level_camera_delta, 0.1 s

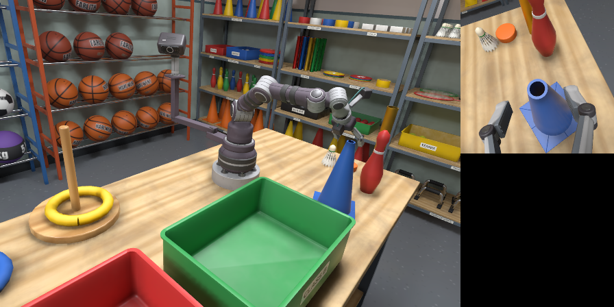R 361 288 789, 51 70 51, 72 -1 -70, 57. Camera 532, 4 42 91, 100 -9 0

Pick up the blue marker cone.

R511523513501500501500
